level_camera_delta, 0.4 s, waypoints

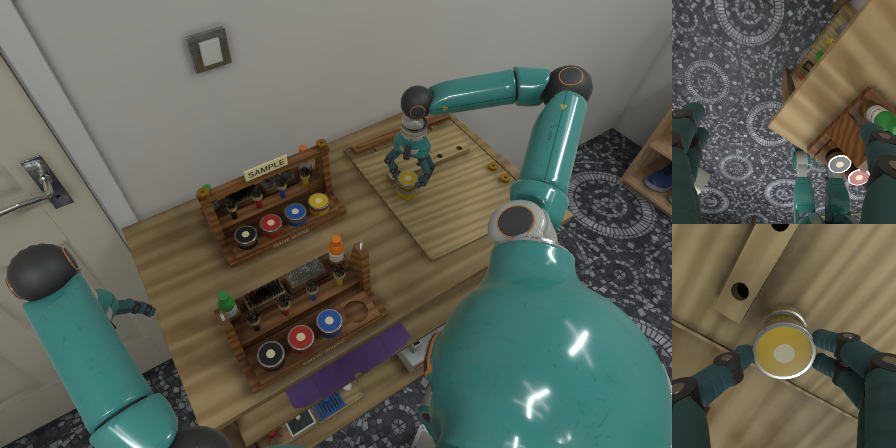R 182 848 816, 3 100 -1, 91 -3 -41, 47, tips 0 -33 145, 12 31 146, -12 31 146. L -362 699 290, 0 100 0, 41 0 91, 126, tips 0 75 145, 12 -74 147, -12 -74 147. Base. Camera 924, -1 79 61, 100 1 0

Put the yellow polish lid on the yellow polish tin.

R502523503500500500485t500514497i500490498m500490498
